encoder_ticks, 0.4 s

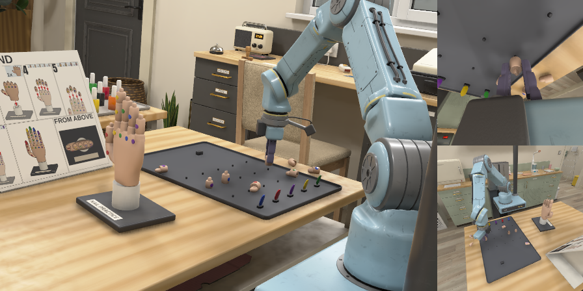R joints 45 48 17 90 -31 52 -79, 532 -323 42, 0 0 -100, 70 -71 0, 18. Torso joints 501. Base. Camera -269 901 466, 60 -75 -27, -76 -64 10
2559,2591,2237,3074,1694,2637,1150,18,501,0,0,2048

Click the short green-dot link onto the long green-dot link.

2479,2490,2218,3138,1737,2670,1310,0,501,0,0,2048
